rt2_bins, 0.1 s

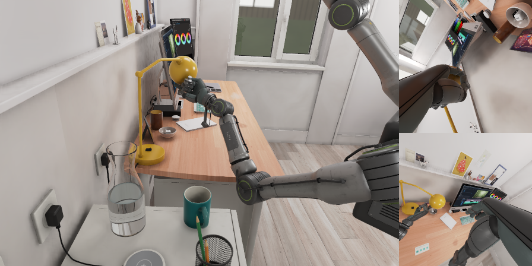R 688 -107 698, 0 0 -100, 100 0 0, 114, tips 18 -13 147, 25 124 148, 5 125 149, -15 125 145, -33 123 122. L 911 170 318, 75 61 27, -63 78 -1, 0, tips 39 -93 113, 34 -131 144, 7 -48 76, -12 -45 70, -26 -45 65. Camera 64 897 629, 62 -66 -43, -71 -70 5

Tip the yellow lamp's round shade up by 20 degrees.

0 128 128 128 128 128 128 0 128 128 128 128 128 128 128 128 128 128 128 128 128 128 128 129 125 127 121 128 128 255 128 128 128 128 128 128 128 128 128 128 128 128 128 128 128
